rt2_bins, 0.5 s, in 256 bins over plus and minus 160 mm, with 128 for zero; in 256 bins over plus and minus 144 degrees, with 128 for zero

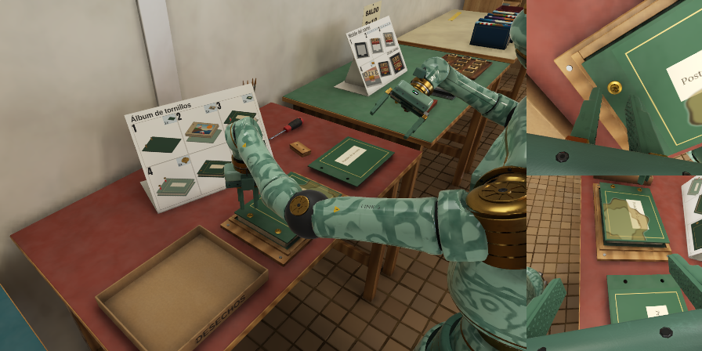R 455 -233 1028, 20 81 -55, 93 2 37, 110. L 633 198 905, 0 0 -100, -70 -72 0, 26. Base. Camera 61 764 1554, 55 -61 -57, -75 -66 -3

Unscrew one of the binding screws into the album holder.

0 128 128 128 128 128 128 0 127 128 120 128 128 128 221 128 128 128
